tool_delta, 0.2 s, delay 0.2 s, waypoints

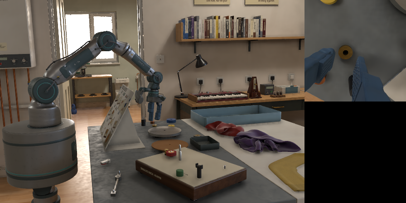R -16 412 1849, -10 99 -9, -76 -14 -63, 35. Base. Camera 460, 0 16 99, 100 3 0

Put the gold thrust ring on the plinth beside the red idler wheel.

R502499505 B500500500
